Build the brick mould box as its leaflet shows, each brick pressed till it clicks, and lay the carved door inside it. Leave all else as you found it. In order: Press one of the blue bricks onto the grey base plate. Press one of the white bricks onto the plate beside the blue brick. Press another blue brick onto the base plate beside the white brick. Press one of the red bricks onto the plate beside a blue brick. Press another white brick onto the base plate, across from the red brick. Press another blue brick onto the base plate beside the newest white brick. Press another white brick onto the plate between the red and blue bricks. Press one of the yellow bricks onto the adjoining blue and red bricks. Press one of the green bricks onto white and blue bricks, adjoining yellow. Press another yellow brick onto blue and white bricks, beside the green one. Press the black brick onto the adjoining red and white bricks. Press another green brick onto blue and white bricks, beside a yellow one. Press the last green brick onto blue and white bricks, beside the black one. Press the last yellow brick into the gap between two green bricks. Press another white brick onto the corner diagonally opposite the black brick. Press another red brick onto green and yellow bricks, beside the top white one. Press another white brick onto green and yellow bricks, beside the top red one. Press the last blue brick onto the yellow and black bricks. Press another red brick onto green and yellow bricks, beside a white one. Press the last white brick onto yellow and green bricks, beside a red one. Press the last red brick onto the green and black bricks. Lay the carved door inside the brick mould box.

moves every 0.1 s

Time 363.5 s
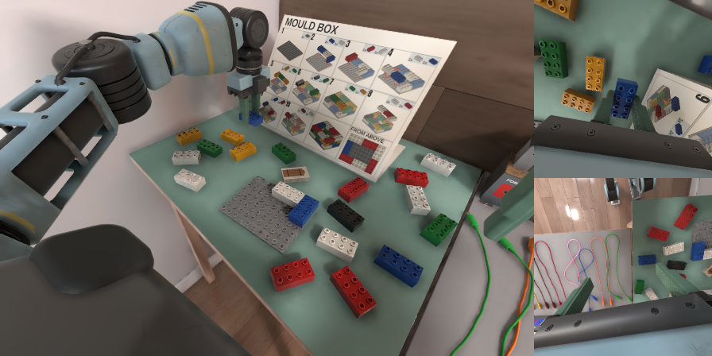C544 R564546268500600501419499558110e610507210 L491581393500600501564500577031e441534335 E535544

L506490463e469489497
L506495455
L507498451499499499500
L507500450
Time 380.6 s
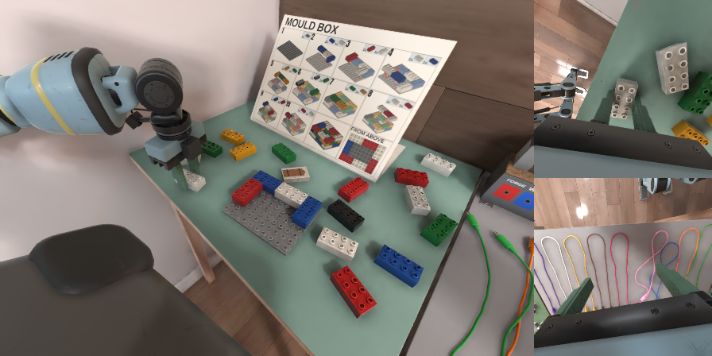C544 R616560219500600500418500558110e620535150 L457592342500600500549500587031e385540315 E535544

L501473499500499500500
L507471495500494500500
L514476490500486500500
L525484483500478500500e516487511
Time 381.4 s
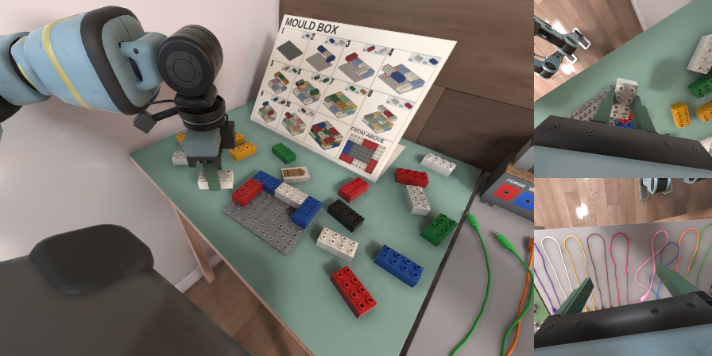C544 R616560219500600500418500558110e620535150 L478579326499600501491499600031e400530324 E535544

L543500468500468499500
L543500469500468499500e545484514
L543501469500468500500e548481511
L541502470500468500500e548483508
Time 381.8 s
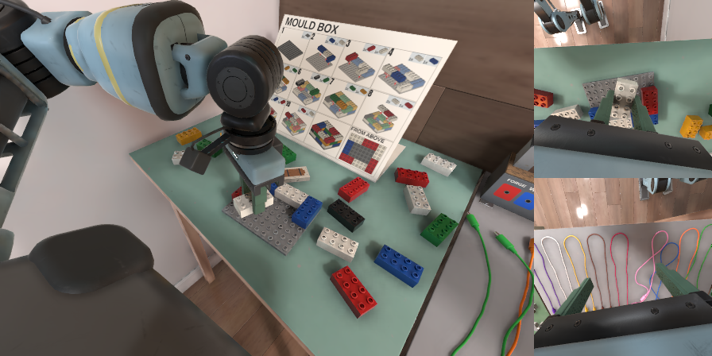C544 R616559219500600500418500558110e620535150 L497579312499600500447499585031e419523330 E535544

L537504473500470499500e543488505
L529510479500475499500e535493503
L520515486499482499500
L510517493499490499500
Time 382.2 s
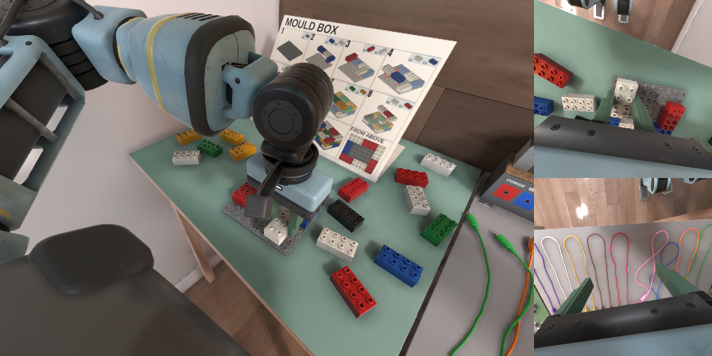C544 R616560219500600500418500558110e620535150 L508584304500600500422500563031e436520332 E535544

L503516498
L500512500
L500507500
L500503500
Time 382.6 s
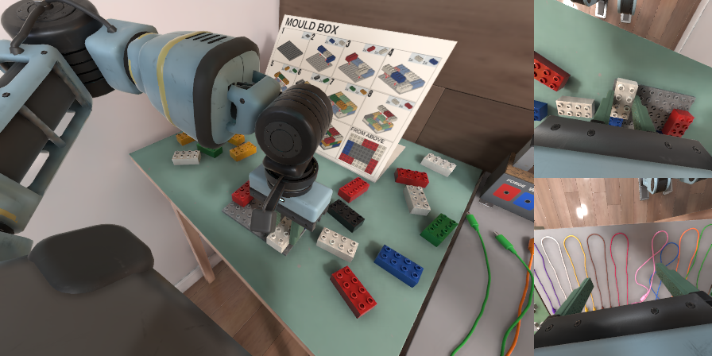C544 R616560219500600500418500558110e620535150 L508589304500600499422501562031e437523332 E535544

hold
hold
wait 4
L504501502
L508502503
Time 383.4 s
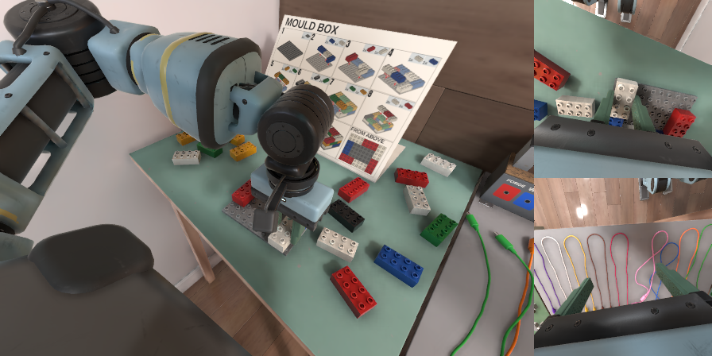C544 R616560219500600500418500558110e620535150 L509589304500600499422501562031e438523332 E535544

L506503502
L503503501
L500503500
L500505500
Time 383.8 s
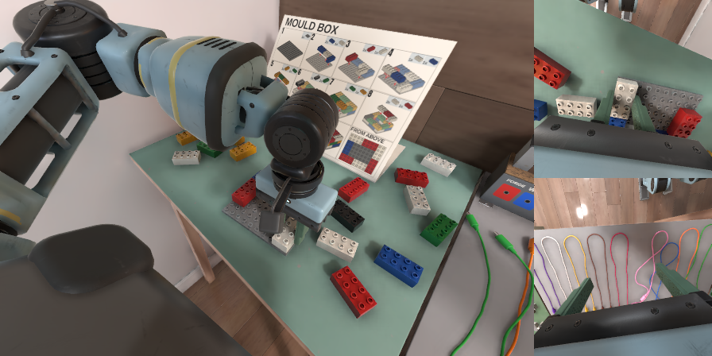C544 R616560219500600500418500558110e620535150 L511591305500600500422501562031e439524333 E535544

L500511500
L500516500
L500516500500500500500
hold
hold
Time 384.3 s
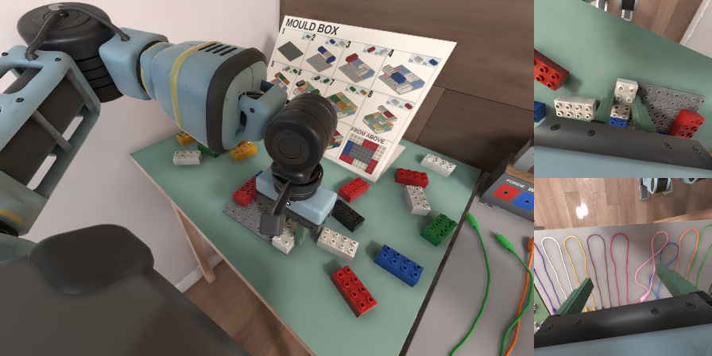C544 R616560219500600500418500558110e620535150 L511592305501600500422501562031e440525333 E535544

L500508500e504499499
L500502500
L500501500
hold
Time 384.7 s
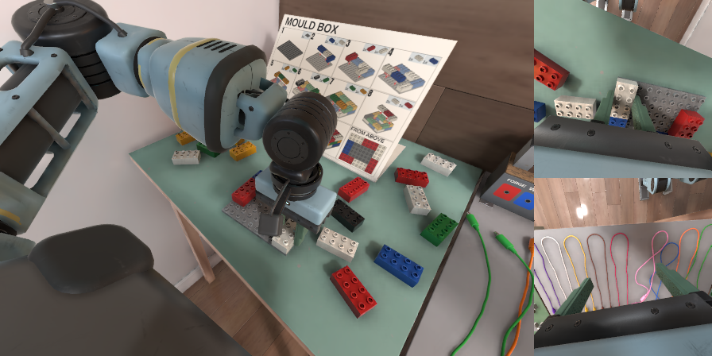C544 R616559219500600500418500558110e620535150 L511591305501600500422501562031e439523333 E535544

hold
L500501500500500501514
hold
hold
